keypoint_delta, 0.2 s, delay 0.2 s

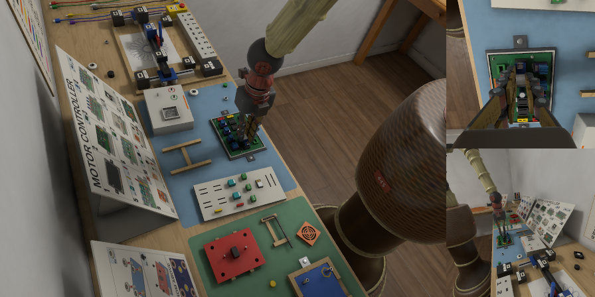R 138 704 562, 0 100 0, -92 0 -40, 14. Base. Camera 755, 8 81 58, 99 -10 0

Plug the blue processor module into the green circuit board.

R501507499494499497505499501 B500500500
